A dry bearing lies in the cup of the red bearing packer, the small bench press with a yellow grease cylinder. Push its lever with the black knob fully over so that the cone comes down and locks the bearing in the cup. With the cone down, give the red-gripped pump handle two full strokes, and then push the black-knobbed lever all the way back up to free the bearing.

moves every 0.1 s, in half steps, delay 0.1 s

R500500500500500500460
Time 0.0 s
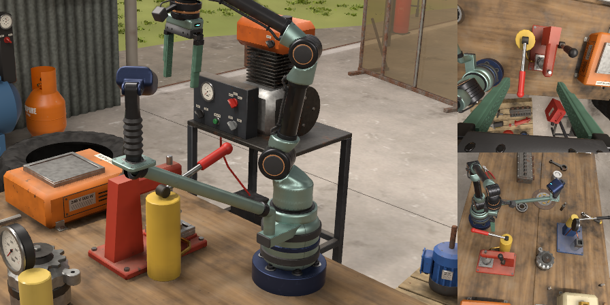C521 R475618672493600502430494571080

R492506501504494508460
R478514506507486520460
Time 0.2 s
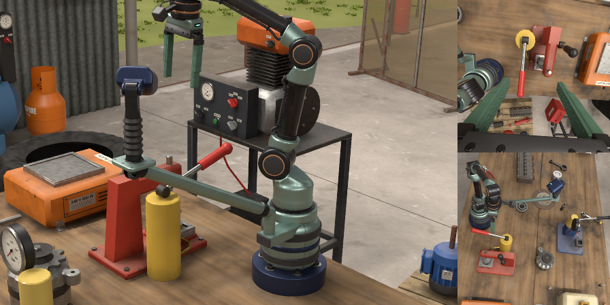C521 R475618672493600502430493571068

R464522508512482528460
R456528510514482532460
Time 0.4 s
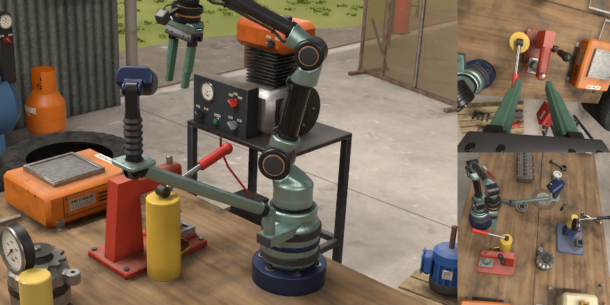C521 R472620673484599505426485566040

R449534512514480532500
R443540513515480531500
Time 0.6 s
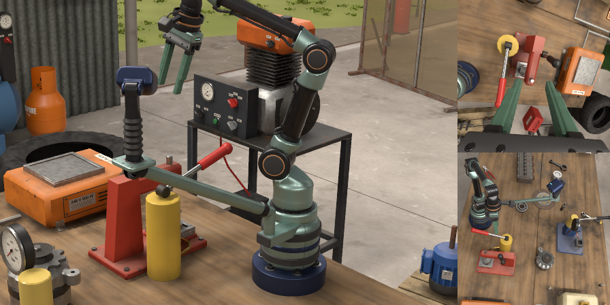C521 R467623674471595508425472560025

R439546512516482532500
R437548511518482530500
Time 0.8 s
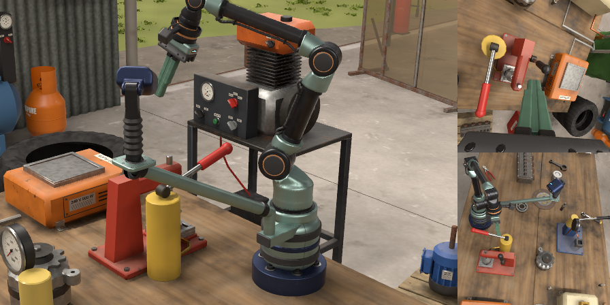C521 R461628676460591511424460552000

R433552510518482530500
R431556509518482530500
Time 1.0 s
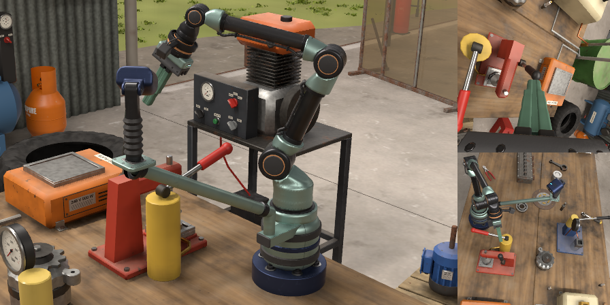C521 R454634677450585514426449544000

R434560509519484531500
R439562505520484530500
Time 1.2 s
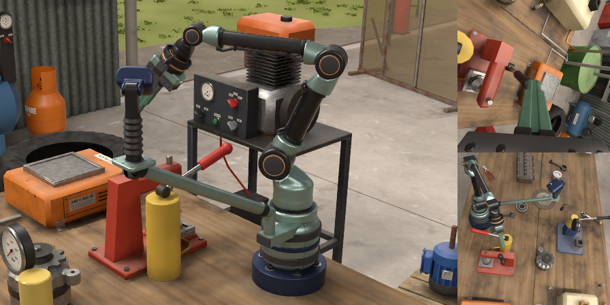C521 R446640678439578516430438535000

R452560507520486530500
R470554510523488529500
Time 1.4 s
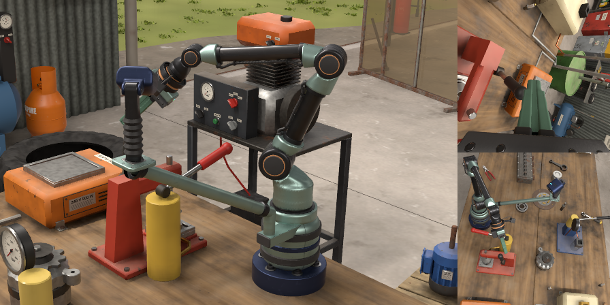C521 R440647679430569518435428526000

R496538522519496521500
R520518534509506509500
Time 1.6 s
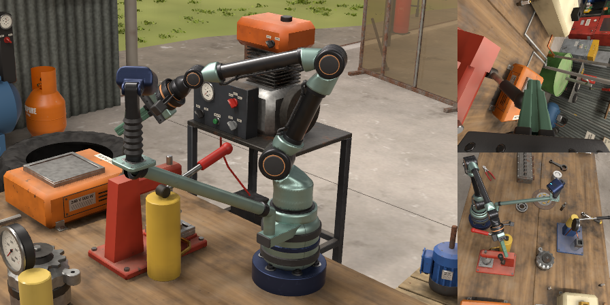C521 R438653680423560521442420517000

R536514549502514501500
R545522557498520499500
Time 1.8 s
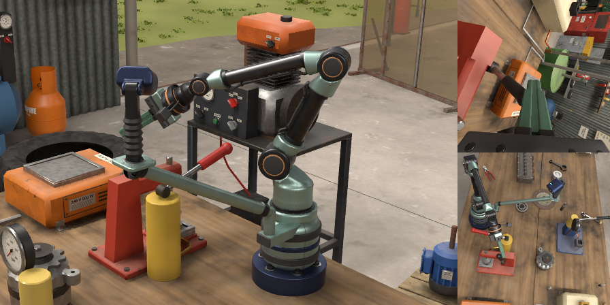C521 R441654684422558524445419517000

R548530560498520493500
R549534555495520486500
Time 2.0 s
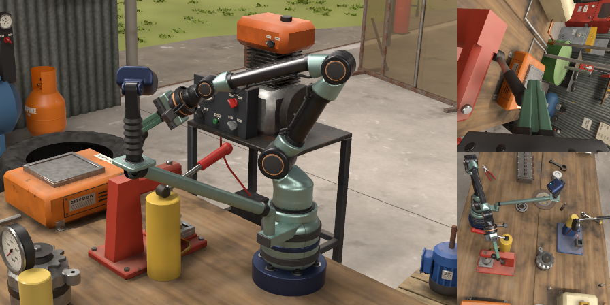C521 R446657690425559530446419522000

R541532545495516486500
R529526531495512489500
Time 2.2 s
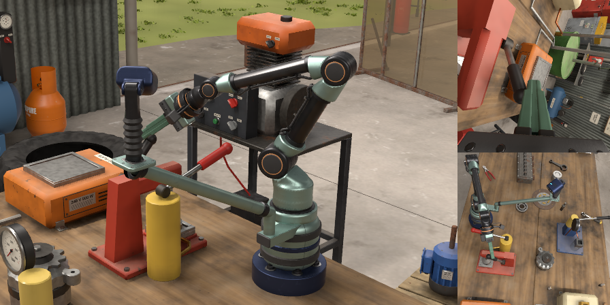C521 R451660695430563533443422527000

R519514519498506493500
R510506510498504496500
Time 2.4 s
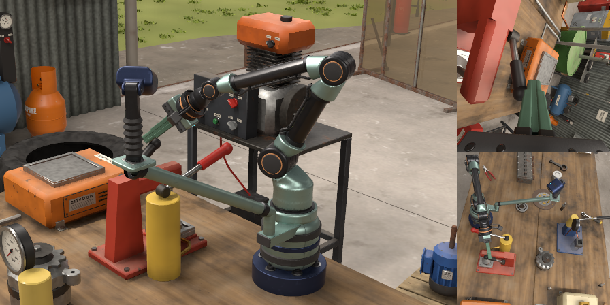C521 R453662697432565534442424530000

hold
hold
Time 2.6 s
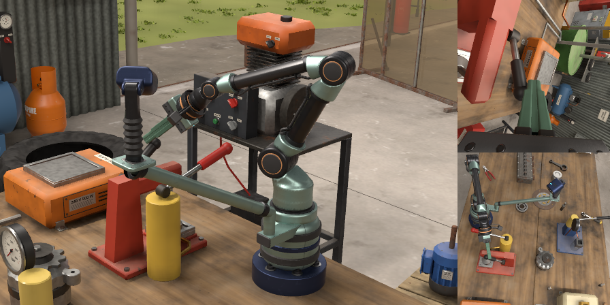C521 R453663697433565534442424531000

R520494493497500490500
R537486477494496481500
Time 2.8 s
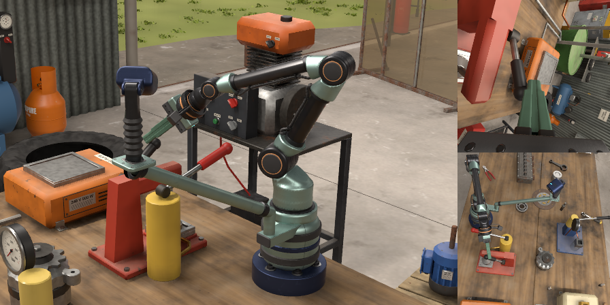C521 R453662697433566534442425531000

R562488466488496472500
R573482464487498471500
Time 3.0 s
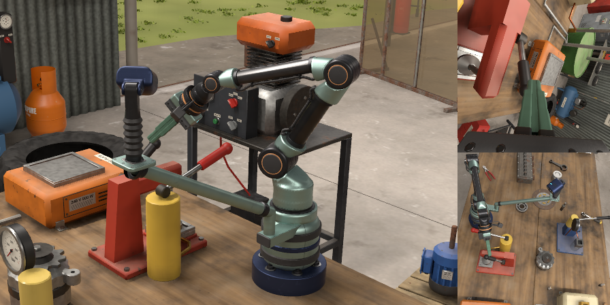C521 R457661693438572531435431532000

R586488461485502467500
R592492463483502465500
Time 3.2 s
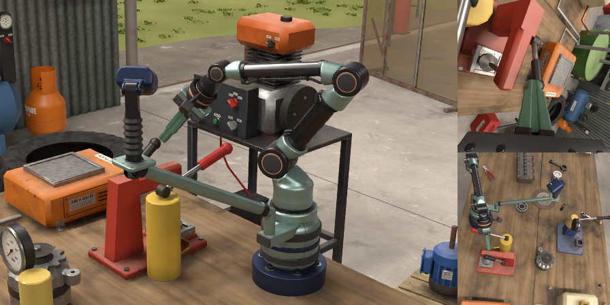C521 R466659689446580527428440535000

R595498465482504464500
R594504470482508464500
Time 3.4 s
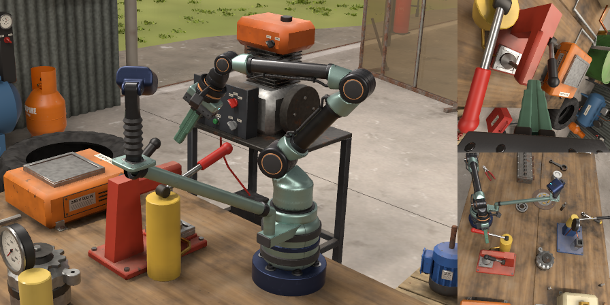C521 R475659685456587522422451539000

R584512480482510464500
R571522488484510468500
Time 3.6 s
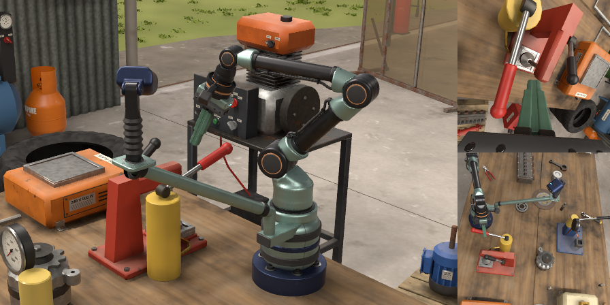C521 R485659682468593517418464544000

R550538499486512475500
R531552512489512482500
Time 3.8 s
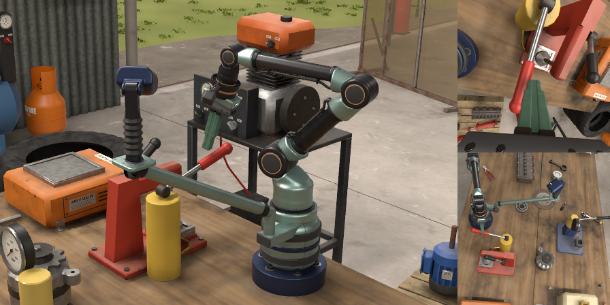C521 R492662681479597512416475549000

R520568517490510483500
R519580514489510482500
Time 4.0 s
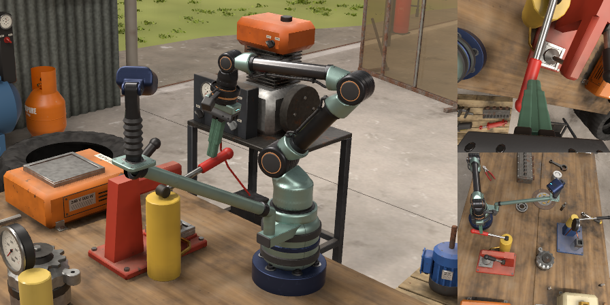C521 R494668682485598510418482554000

R514572508489506485500
R509558504492502487500
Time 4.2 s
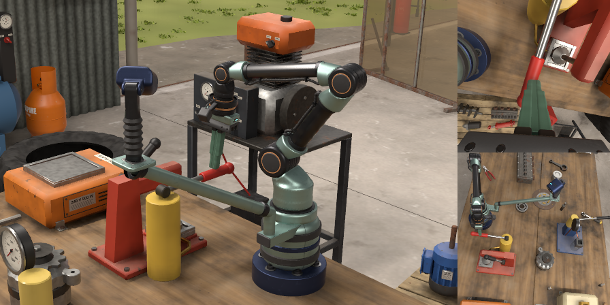C521 R495676683491599506418490557000

R505538504494500491500
R503520502
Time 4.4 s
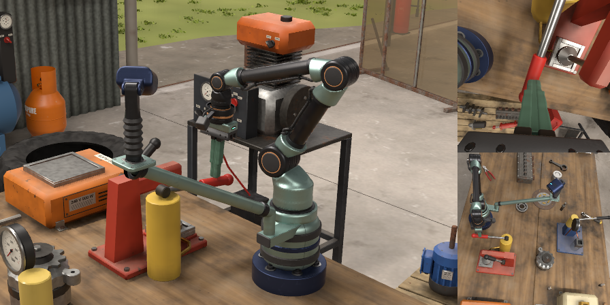C521 R496681683495600503418494557000

R503504502500500500500
R502494501502500504500
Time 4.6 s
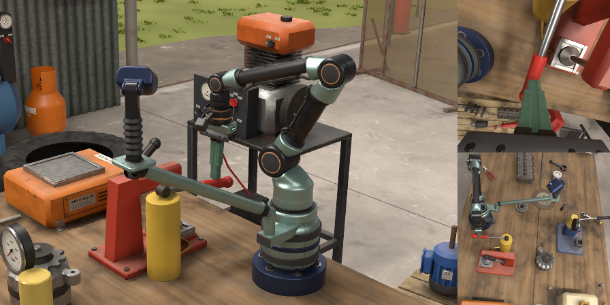C521 R496682683496600503418495557000

R500472500505500506500
R497452498507498510500
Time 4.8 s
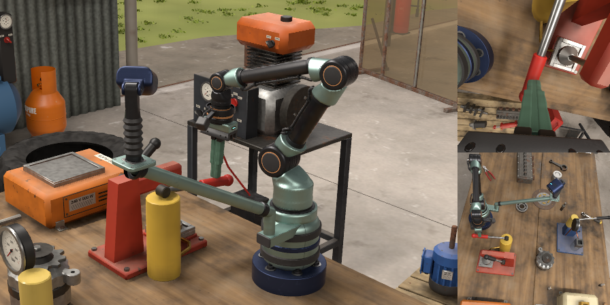C521 R496680684494600504418493557000

R490432493511494515500
R483422485511490518500
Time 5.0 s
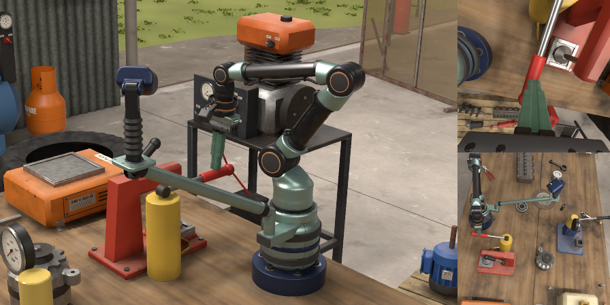C521 R496674683490599507418488556000

R479432482510488517500
R480454483506490512500
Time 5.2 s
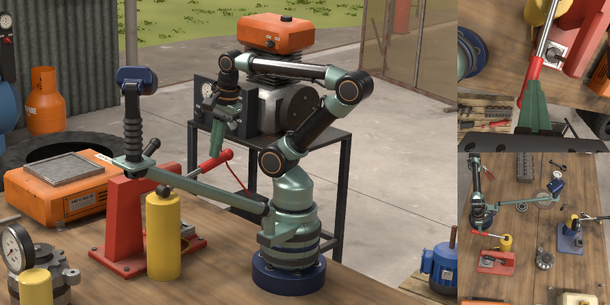C521 R494665682484598511417480552000

R491496496500498503500
R507534508495508494500
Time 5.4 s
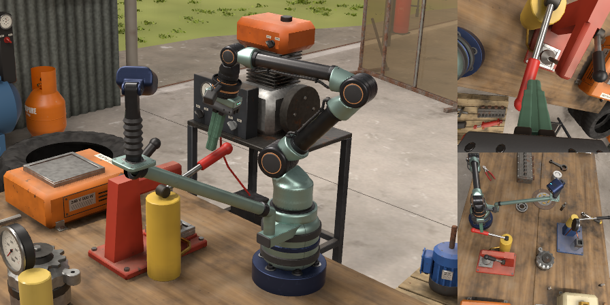C521 R493661681480597512416477549000

R515564513492512487500
R518580513490510483500
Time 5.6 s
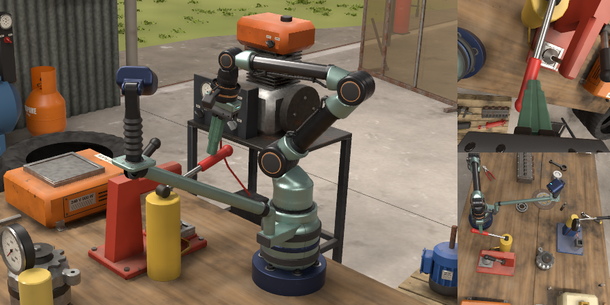C521 R494666682484598510417481553000

R516576509490506483500
R511562505491504486500
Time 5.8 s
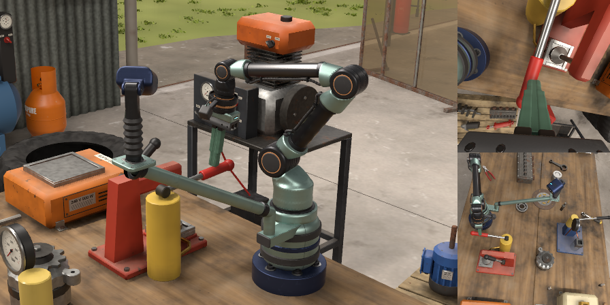C521 R495675683490599507418488556000

R506542502494502491500
R504526501496500495500
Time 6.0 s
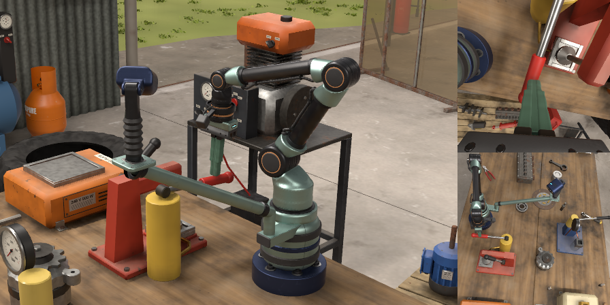C521 R496680684495600504419493558000

R504514501
hold
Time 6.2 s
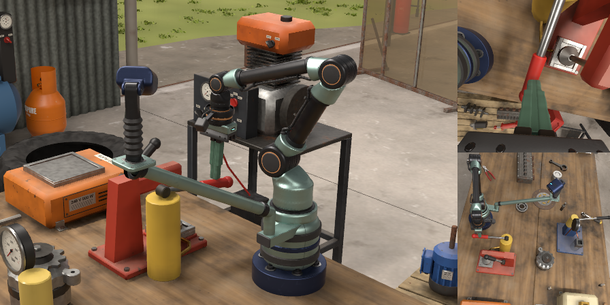C521 R496682684496600503418495558000

hold
R503490500503500502500
R503468500505500506500
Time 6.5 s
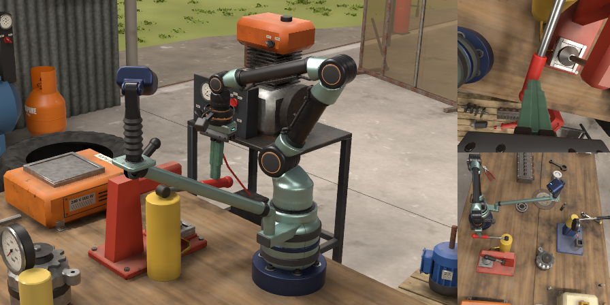C521 R496681684495600503419494558000

R497446498507496510500
R491434491509494514500
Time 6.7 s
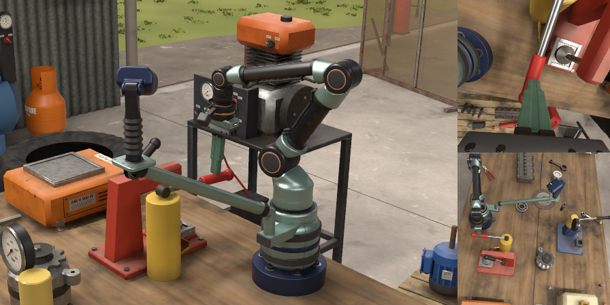C521 R496677684492600506419490557000

R487432488511490515500
R479442487509490514500
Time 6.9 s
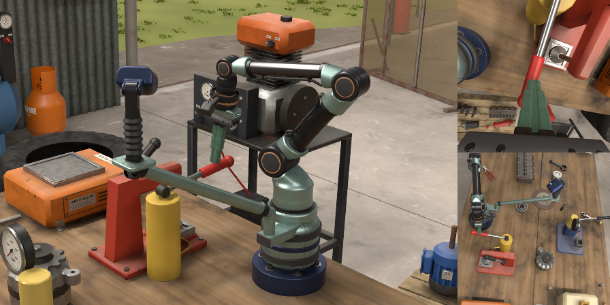C521 R495669683486599509418484555000

R471460496510492517500
R460476510512496521500
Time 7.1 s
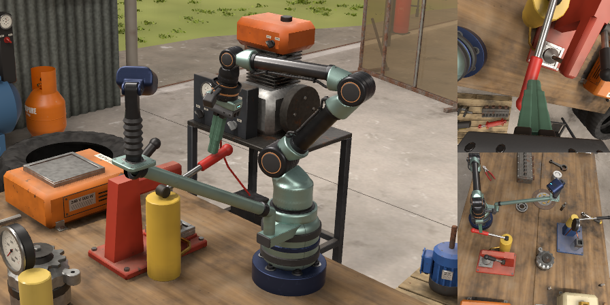C521 R493663682482598511417478551000

R455494521512500521500
R450504531512502521500
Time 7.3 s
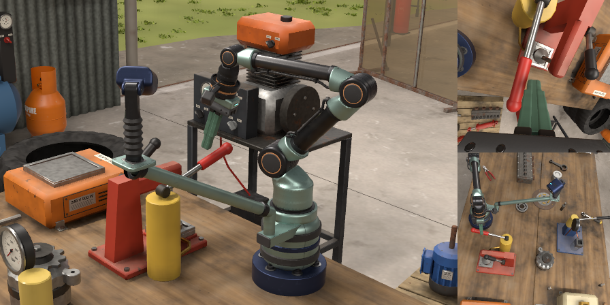C521 R489661684474595516418469549000

R446514540511502518500
R444520546511504518500
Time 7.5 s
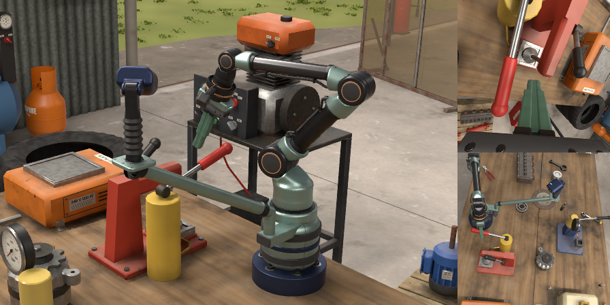C521 R483663688467592520421462548000

R444524546511504518500
R445526544511504518500
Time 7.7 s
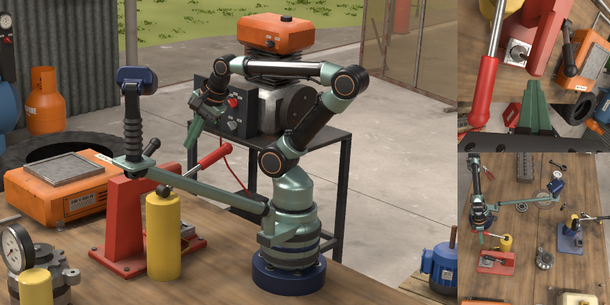C521 R477665693462589524425455548000

R448526541511502518500
R451526536510502517500
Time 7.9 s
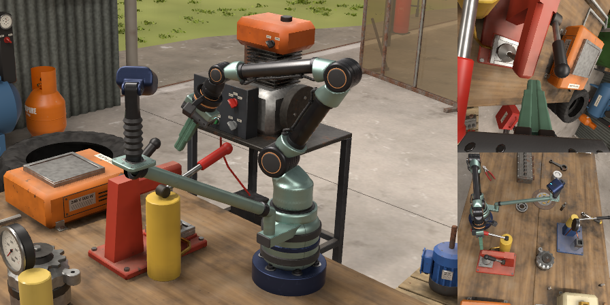C521 R471668697457586528428448547000

R460520525511500515500
R466514512509496514500
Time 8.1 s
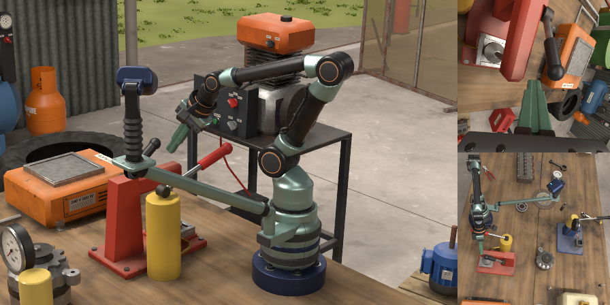C521 R466671701452582531432443545000

R470492500509494514500
R471470492508494516500
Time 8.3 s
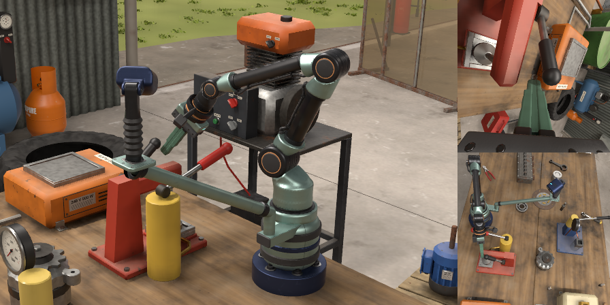C521 R463672702448578533434438542000

R463454480510490520500
R450446471512486524500
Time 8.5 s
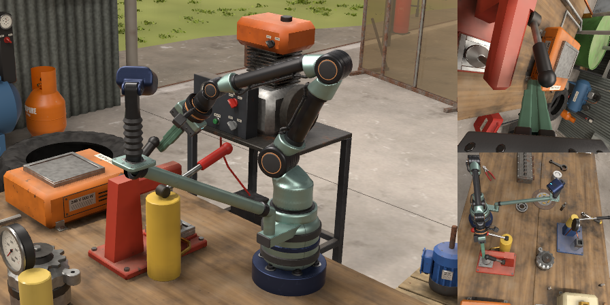C521 R460669700443574534436433538000

R442448465514482525500
R439454458511480523500
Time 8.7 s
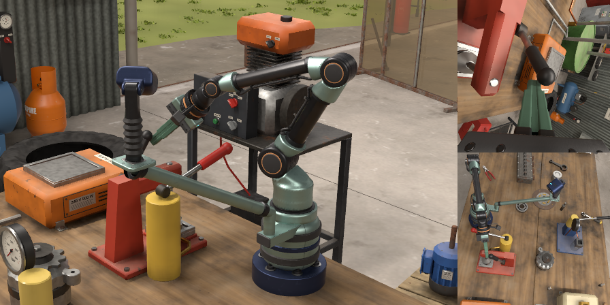C521 R455663697434567534441426531000

R438462450505480516500
R439468445503480510500
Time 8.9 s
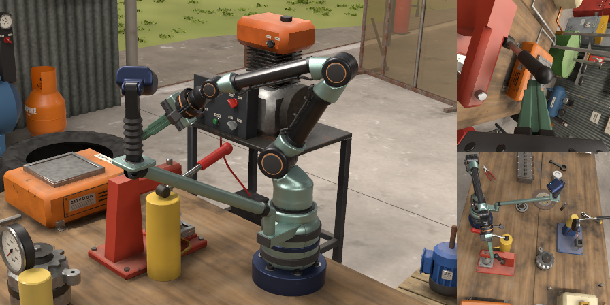C521 R449658693428561532444421524000

R443478446501480506500
R449484451502482504500
